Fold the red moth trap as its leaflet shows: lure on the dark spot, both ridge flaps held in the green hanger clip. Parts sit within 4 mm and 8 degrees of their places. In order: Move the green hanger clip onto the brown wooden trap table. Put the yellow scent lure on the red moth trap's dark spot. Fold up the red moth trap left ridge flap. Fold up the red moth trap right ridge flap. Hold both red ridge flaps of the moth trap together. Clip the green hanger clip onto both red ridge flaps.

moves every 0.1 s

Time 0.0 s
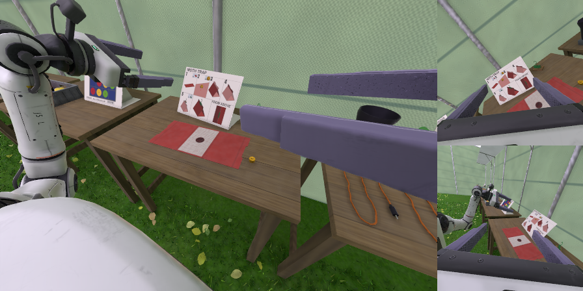C541 R518518291437522574576498565128e611559233 L451528372545529585573543447128e396578300 E532540

hold
B498500503
B492500511
B485500522
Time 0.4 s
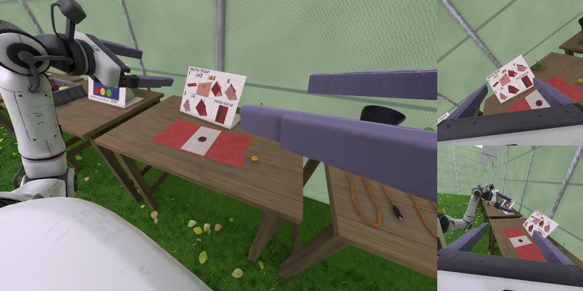C541 R518518291437522574576498565128e611559232 L451529372545529585573543447128e397578301 E532540

B477499533
L498499499 B470499543
R499500499 L498499499 B463498552
B458498560
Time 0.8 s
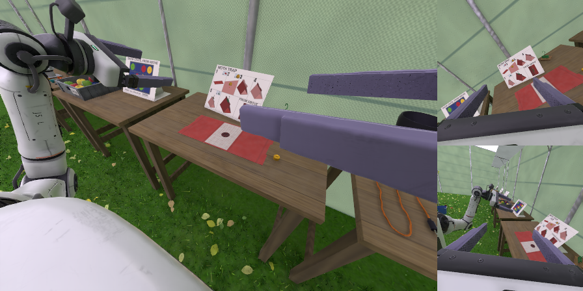C541 R518518291437522574576498565128e612559232 L450528372545529585573543447128e399578304 E532540

B454497566
L499500499 B451497571
B448496575
B446496577
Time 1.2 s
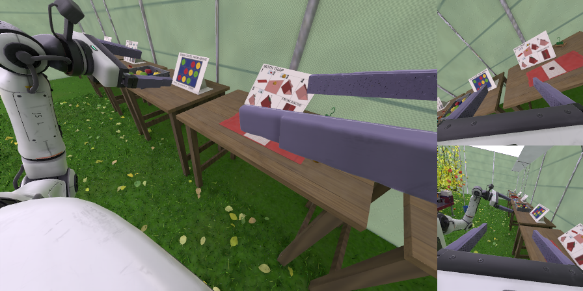C541 R518518291437522574576498565128e613559232 L450529372545529585573543447128e401579305 E532540

B446496577
R500500500 B447496576
B449497573
B452497569
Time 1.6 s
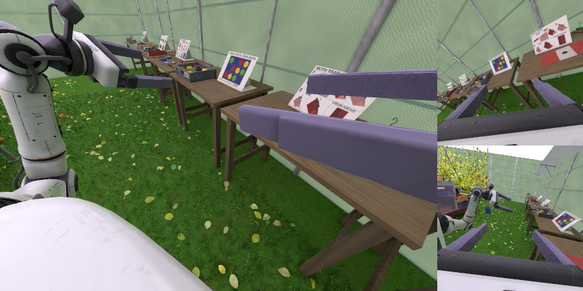C541 R518518291437522574576498565128e613559232 L450528372545529585573543447128e400579304 E532540

B457497563
B462498556
R502500500 L502500500 B467499548
B473499539
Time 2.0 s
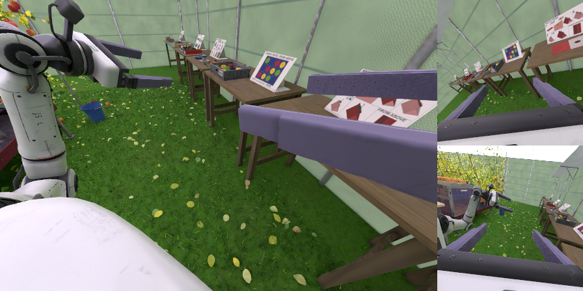C541 R518518291437522574576498565128e611559233 L450528372545529585573543447128e396579300 E532540

R501500500 L501500501 B480499528
B488500517
L503501502 B496500507
B503500502
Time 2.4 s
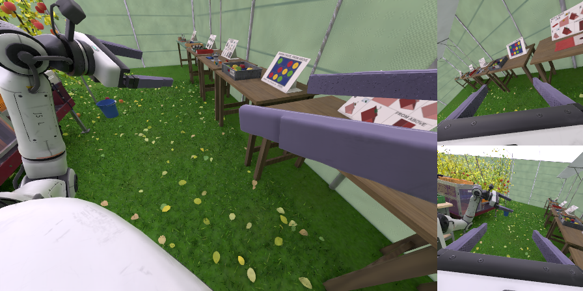C541 R518518291437522574576498565128e611559233 L451529372545529585573543447128e396579300 E532540

B510500501
B517500503
R501500501 B523500504
B530500505
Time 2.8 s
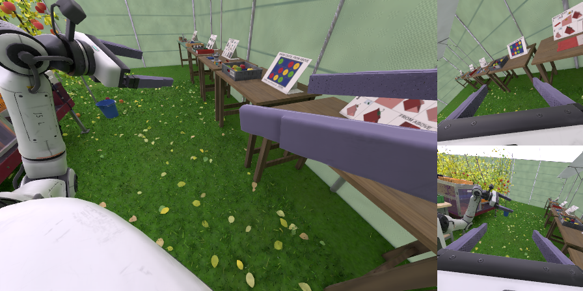C541 R518518291437522574576498565128e610559232 L451528372545529585573543447128e396579299 E532540

B536501506
B542501508
B547500508
B552500509
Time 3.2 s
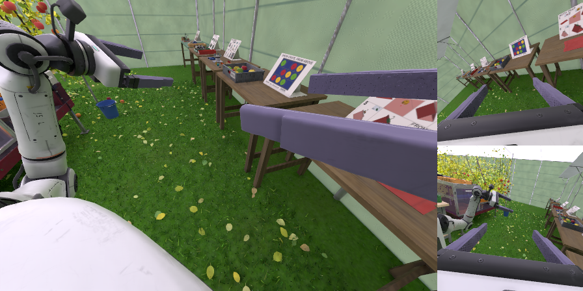C541 R518518291437522574576498565128e610559230 L451529372545529585573543447128e395579298 E532540

B556500510
B560501510
B564501511
B567501512
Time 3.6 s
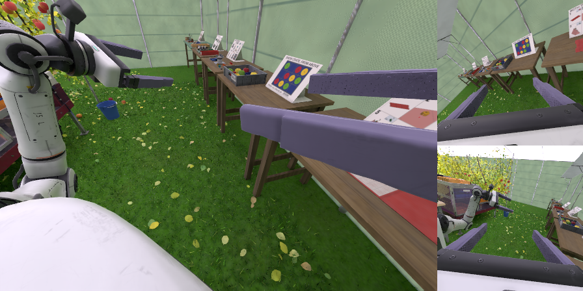C541 R518518291437522574576498565128e609559229 L451529372545529585573543447128e395579297 E532540

B569501512
B570501512
B571500512
B571500512
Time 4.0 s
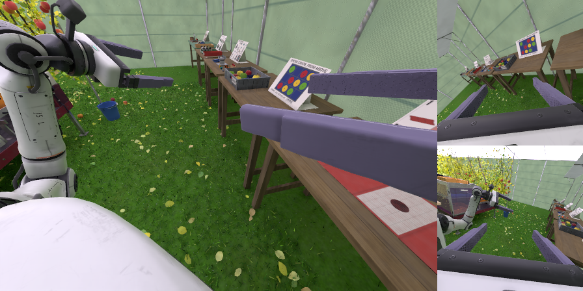C541 R518518291437522574576498565128e609559229 L451529372545529585573543447128e394579297 E532540

B570501512
B569501512
B568501512
B566501511
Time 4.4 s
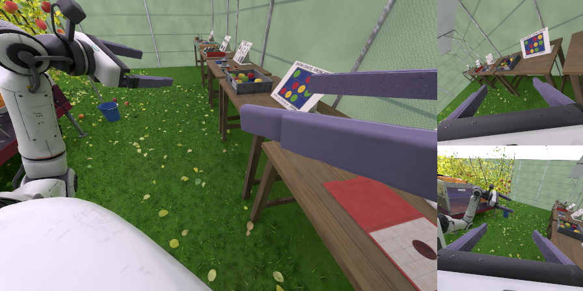C541 R518518291437522574576498565128e609559229 L450529372545529585573543447128e395579297 E532540

B562501510
B558500510
B554500509
L500499499 B549500508
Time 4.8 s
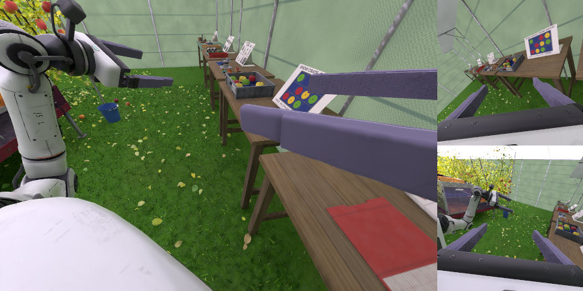C541 R518518291437522574576498565128e609559230 L450529372545529585573543447128e395579298 E532540

B544500508
R499500499 B539500507
B533501506
B526501504
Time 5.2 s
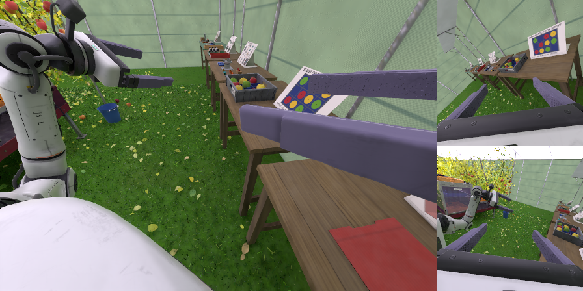C541 R518518291437522574576498565128e610559231 L450528372545529585573543447128e395578298 E532540

B519500503
B513500502
B506500501
hold
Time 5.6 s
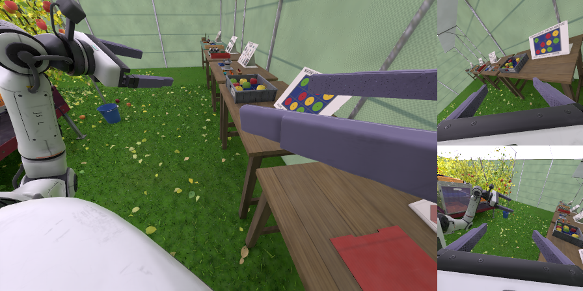C541 R518518291437522574576498565128e611559233 L450529372545529585573543447128e396578300 E532540

hold
hold
hold
hold
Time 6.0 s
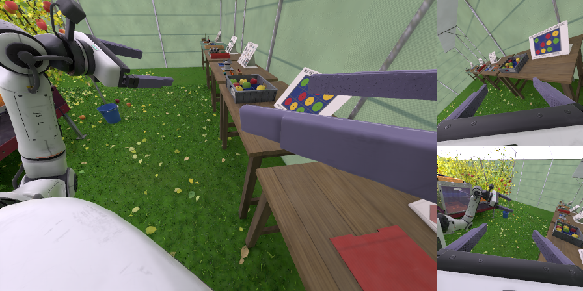C541 R518518291437522574576498565128e611559233 L451528372545529585573543447128e396578300 E532540

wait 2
E492500
E473499
E447498
E418497
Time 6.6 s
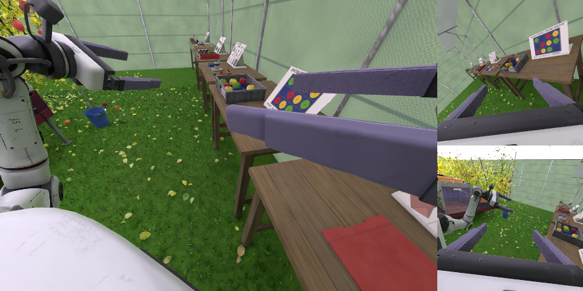C541 R512518292430522568569498572128e610559244 L437529367536529589578543454128e389579289 E526540

E390496
E367495
E350495
E339494
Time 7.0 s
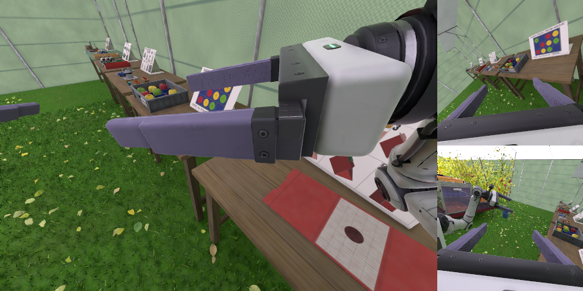C540 R477519289405522522522498597128e586560298 L374529315486529595590543500128e373579224 E495539

E335494
E338494
E348495
E365496
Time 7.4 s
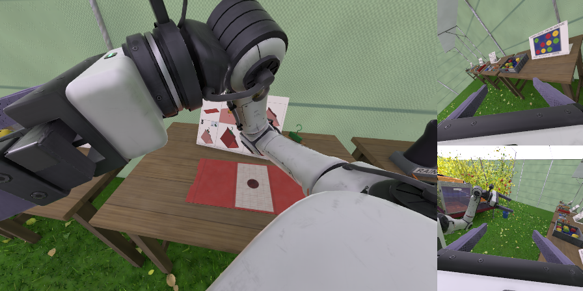C538 R441519259414522455453498588128e518560337 L347530211427529562568543559128e405580142 E454538

E387496
E415497
E446498
hold
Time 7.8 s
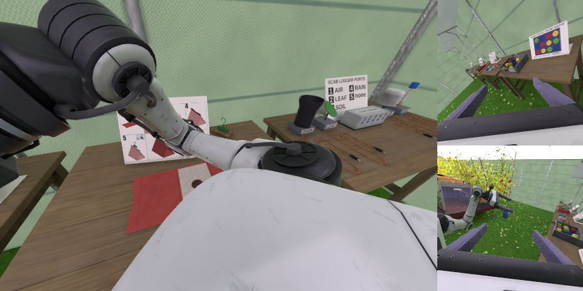C537 R433520232440522423421498561128e471560334 L367530150408529527538543582128e449580111 E430537

hold
hold
hold
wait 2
R500500501500500500460
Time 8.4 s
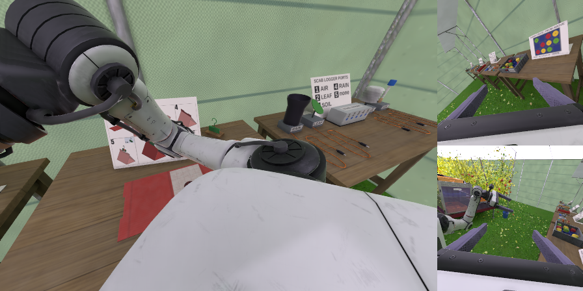C537 R433520230443522421419498558128e467561333 L370530145407529524534543584128e453580109 E428537

R500501504500501499460
R501503510500502499460
R501505524500505497460
R501508538501508496460
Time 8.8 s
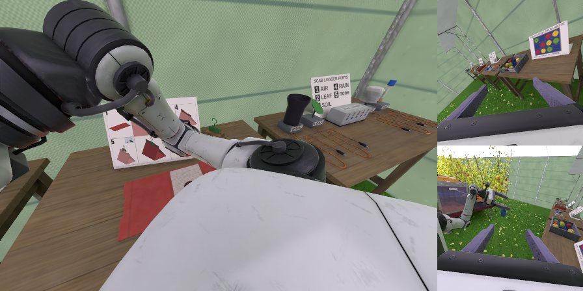C537 R433521238439524424422501563088e471561337 L370530145407529524535543584128e453580109 E428537

R502510548501510495460
R503512552501511493460
R503512554501511493464
R502512554501511493500
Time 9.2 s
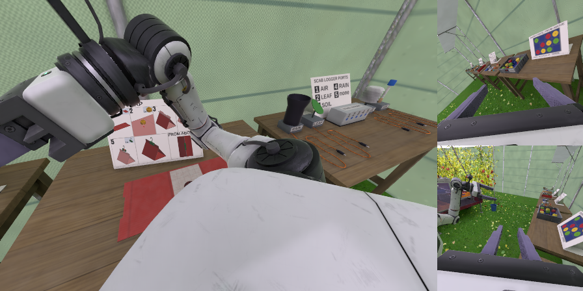C537 R434527261430531435434506575042e489564348 L370530145407529524535543584128e453580109 E428537

R502513554501511493500e543508515
R503513555502511493500e540508511
R503512555502512493500e537507508
R503512555501512493500
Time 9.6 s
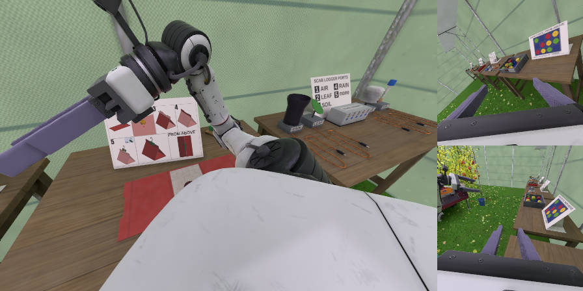C537 R436532285424540449448511585042e507568353 L370530145407529524535543584128e453580109 E428537

R503513555501512493500
R503513556501511493500
R503512556501511493500
R503513556501512493500
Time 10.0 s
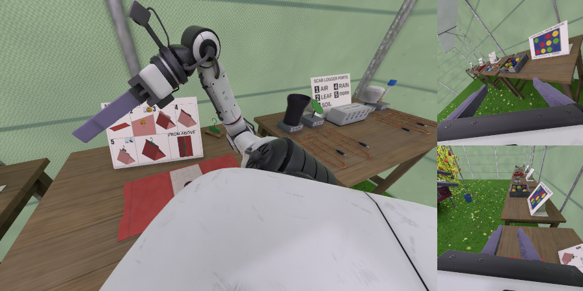C537 R437537306421547460462514591042e518572354 L370530145407529524535543584128e453580109 E428537

R503513556502512493500e512504499
R504513556502512493500e510503499
R507514554501512493500e518499500
R511515553501512493500e523497501
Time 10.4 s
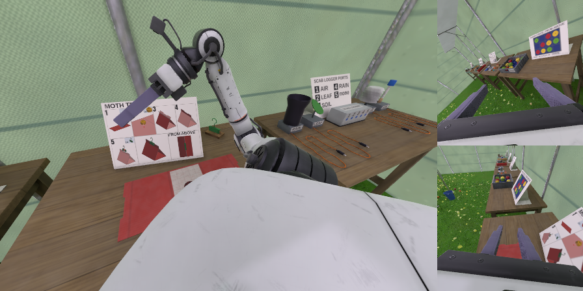C537 R440543333421556476482516597042e525573353 L370530145407529524535543584128e453580109 E428537

R517516552502512493500e525497500
R521516551502512493500e525499498
R523517549501512493500e526497497
R525518549501512493500e527496496
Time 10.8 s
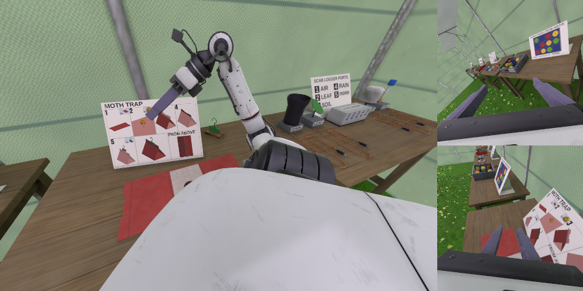C537 R449550354424564490500515599042e535572352 L370530145407529524535543584128e453580109 E428537

R525517548501512493500e522498496
R525517548501512493500e518497497
R525518549501512493500e516496497
R525518549502512493500e517494497
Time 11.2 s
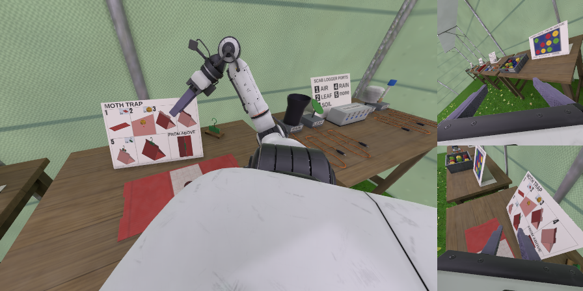C537 R460558376430571504519513597042e544571351 L370530145407529524535543584128e453580109 E428537

R525517548502511493500e513494498
R526517547501511493500e507494500
R526517548501512493500
R526517548502512493500
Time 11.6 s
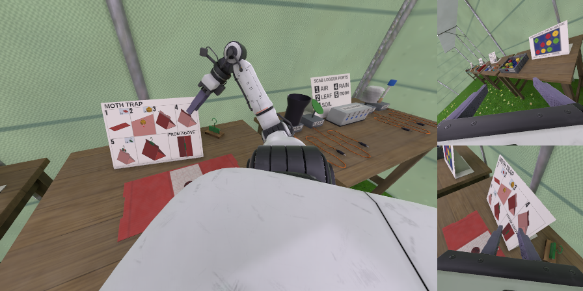C537 R471565397439578516536509593042e548569350 L370530145407529524535543584128e453580109 E428537

R526517548502512493500
R526517548501512494500
R526517547501512494500
R525518546502511493500
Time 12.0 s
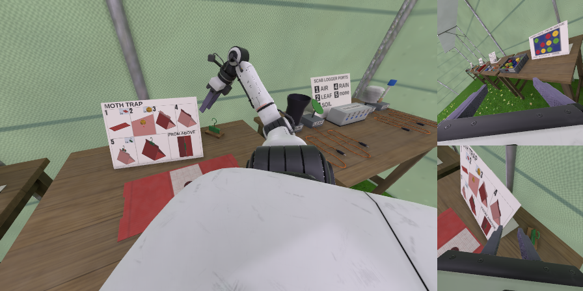C537 R483572417450583526551504586042e549565351 L370530145407529524535543584128e453580109 E428537

R522521544502509494500
R518524540501507496500
R515528536
R511530532501502499500
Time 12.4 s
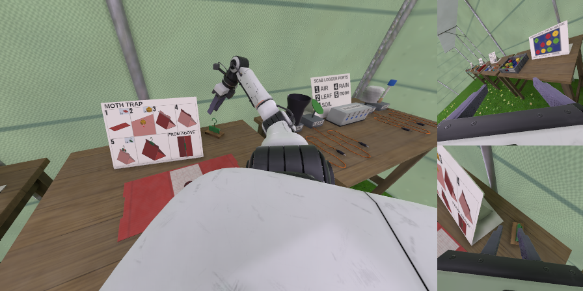C537 R490583434457585530558501582042e548560353 L370530145407529524535543584128e453580109 E428537

R508530528
R506526524
R504517517
R502509509
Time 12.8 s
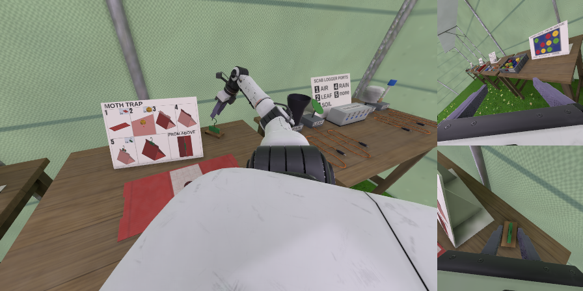C537 R493593443457585530558500581042e546557354 L370530145407529524534543584128e453580109 E428537

R501504504
hold
hold
hold
R499505500
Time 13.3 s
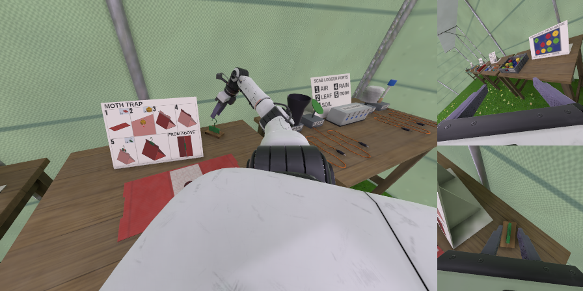C537 R493593444457585531559500581042e546557355 L370530145407529524534543584128e453580109 E428537

R499512501
R499522503500499500500
R498531504
R499536503
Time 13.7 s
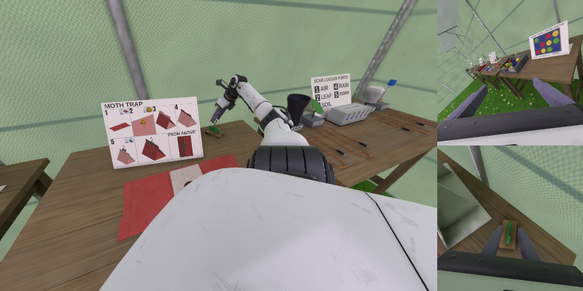C537 R492603444457585530558500582042e545559354 L370530145407529524534543584128e453580109 E428537

R500535501
R500528500
R500521500
R500514500
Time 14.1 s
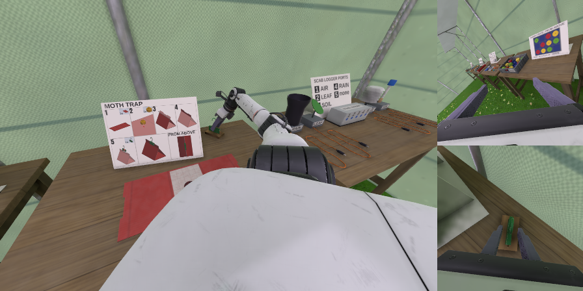C537 R492615445457585530558500582042e545564353 L370530145407529524534543584128e453580109 E428537

R500507501
hold
R500500500
R500500500500500500460
R500500500500500500460
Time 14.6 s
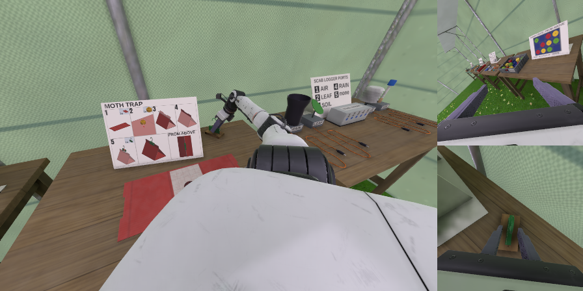C537 R492617445457585530558500582042e545565353 L370530145407529524534543584128e453580109 E428537

R500500500500500500460
hold
R500500500500500500463
hold
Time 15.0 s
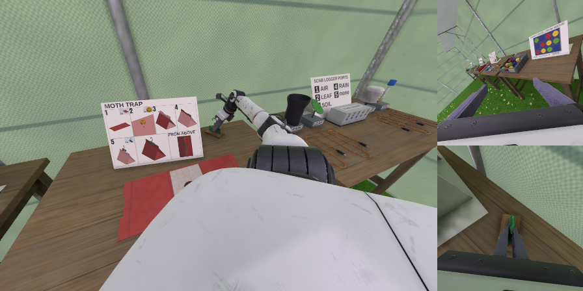C537 R492617445457585531558500582010e545565353 L370530145407529524534543584128e453580109 E428537

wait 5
R500497500
R500493500
R500484499
R500477496500499500500
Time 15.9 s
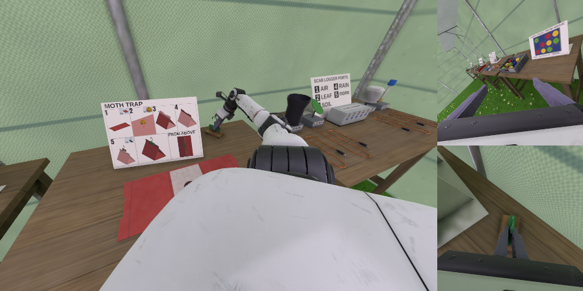C537 R492614445457585531558500582010e545563353 L370530145407529524534543584128e453580109 E428537

R502476486500498500500
R503479475500497501500
R506485463500496501500
R508489453499494501500
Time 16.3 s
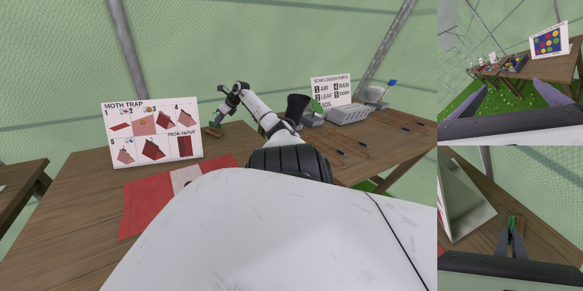C537 R494604434455584530554500584010e553569348 L370530145407529523534543584128e453580109 E428537

R509491449499494500500
R509492448499493500500
R509492447499493501500
R508492447499493501500
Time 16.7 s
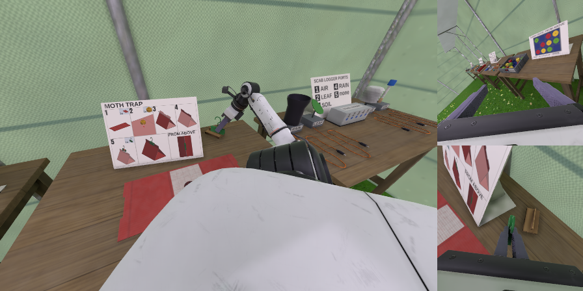C537 R498600412452584526547499588010e562580337 L370530145407529523534543584128e453580109 E428537

R507492447499493500500e510519476
R506493448499493500500e514512476
R500494451498493501500e518504479
R492494456498493501500e519497484
